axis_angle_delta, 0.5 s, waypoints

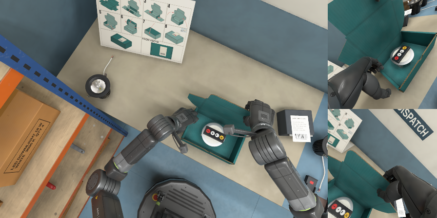R 586 60 1018, 13 1 -99, 98 13 13, 16, tips 16 33 123, 21 63 125, 4 66 125, -12 66 122, -27 68 109. L 485 228 852, -5 -13 -99, -90 43 -1, 63, tips 15 -8 124, 21 -86 125, 4 -85 124, -12 -87 122, -28 -88 109. Base. Camera 318 263 1762, 21 9 -97, 44 -90 1

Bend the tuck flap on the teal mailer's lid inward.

right position: 0.0 0.0 0.0; gripper: 0.7; thumb: 0.0 0.4 0.1; index: 0.0 -0.7 0.1; middle: 0.0 -0.8 0.0; ring: 0.0 -0.8 0.0; little: 0.0 -0.6 0.0
left position: -0.1 0.0 -0.5; rotation: 0.20 0.98 -0.06 0.8; gripper: 6.4; thumb: 0.0 0.0 0.0; middle: -0.1 -0.3 0.2; ring: 0.0 0.0 0.0; little: 0.0 0.1 0.0
base: 0.0 0.0 0.0
